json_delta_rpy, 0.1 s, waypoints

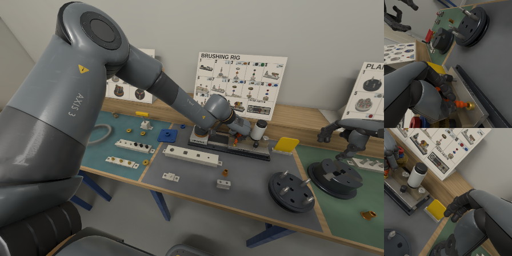R 498 -340 1084, 0 -1 -100, 98 18 0, 54, tips 17 11 124, 27 81 125, 6 82 125, -13 40 67. L 584 -77 972, 39 -7 -92, 8 100 -4, 2, tips 17 -37 123, 24 -52 124, 6 -58 124, -14 -43 56. Base. Head 15 42. Camera 131 21 1399, 72 19 -67, 26 -97 0

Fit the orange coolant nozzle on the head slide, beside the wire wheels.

{"right": {"position": {"x": 0.3, "y": 0.6, "z": 0.2}, "rotation": {"roll": 0.2, "pitch": 0.0, "yaw": 0.7}, "thumb": {"thumb_x": -0.6, "thumb_y": -0.5, "thumb_z": 0.0}, "index": {"index_x": -0.1, "index_y": -0.2, "index_z": 0.0}, "middle": {"middle_x": 0.0, "middle_y": 0.7, "middle_z": 0.0}, "ring": {"ring_x": -0.1, "ring_y": 0.1, "ring_z": 0.0}}, "left": {"position": {"x": 2.7, "y": -0.3, "z": -13.1}, "rotation": {"roll": 0.1, "pitch": 0.9, "yaw": 0.5}, "grip": 0.00, "thumb": {"thumb_x": 1.3, "thumb_y": -22.7, "thumb_z": -9.4}, "index": {"index_x": -1.0, "index_y": 7.7, "index_z": -3.2}, "middle": {"middle_x": 0.0, "middle_y": 14.0, "middle_z": -7.2}, "ring": {"ring_x": 0.2, "ring_y": -0.1, "ring_z": 0.0}}, "base": {"forward": 0.0, "left": 0.1, "turn_left": 0.0}, "head": {"pan": 0.2, "tilt": 0.0}}
